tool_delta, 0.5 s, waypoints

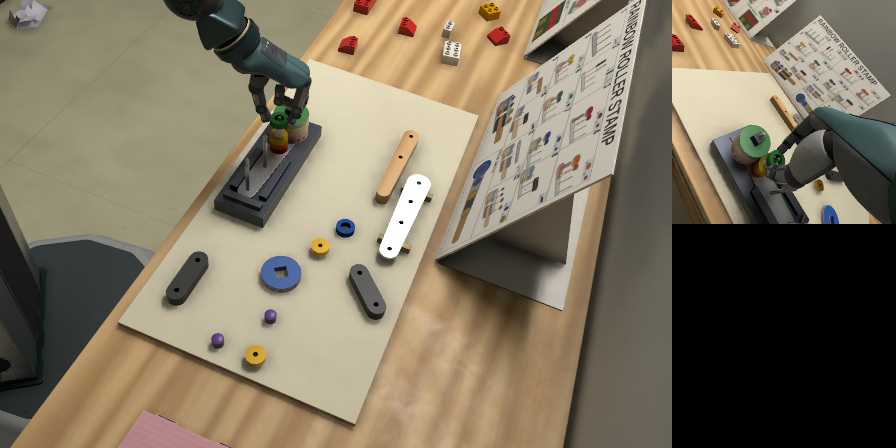R -19 661 735, 0 100 0, 100 0 -2, 13, tips 15 25 125, 15 63 126, 7 45 62. Base. Camera 763, 7 78 63, 100 -10 0

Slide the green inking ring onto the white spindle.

R500500513500500500487t500510498i501490497m500500500 B500500500
